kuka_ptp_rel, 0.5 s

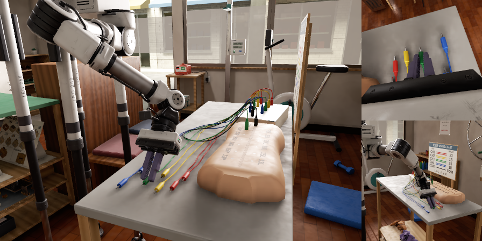R joints 84 101 -128 126 -136 88 144, 537 -345 800, 1 -71 -70, -100 -1 0, 10. Torso joints 649. Base. Camera 847 -860 1130, -37 88 -30, 92 38 -3

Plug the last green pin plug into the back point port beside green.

PTP_REL {A1 6.02, A2 3.59, A3 23.35, A4 -1.49, A5 30.14, A6 -5.84, A7 -7.70}
GRIP(0.0)
